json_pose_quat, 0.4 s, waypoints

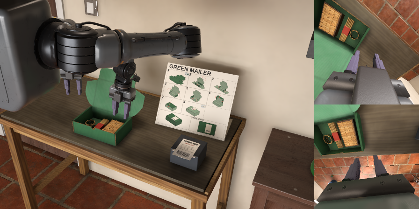R 397 -138 190, -5 9 -99, 3 -100 -9, 40. L 459 144 192, -5 -3 -100, -38 92 -1, 43. Base. Camera -579 -740 927, 78 35 -52, 42 -91 2
{"right": {"position": [0.397, -0.138, 0.190], "rotation": [0.046, -0.999, -0.017, 0.023], "gripper": 0.040}, "left": {"position": [0.459, 0.144, 0.192], "rotation": [0.028, 0.194, -0.980, 0.009], "gripper": 0.043}, "base": [0.000, 0.000, 0.000]}

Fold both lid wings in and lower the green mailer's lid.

{"right": {"position": [0.476, -0.144, 0.211], "rotation": [0.053, -0.956, -0.287, 0.026]}, "left": {"position": [0.508, 0.150, 0.210], "rotation": [0.035, -0.077, -0.996, 0.024]}}
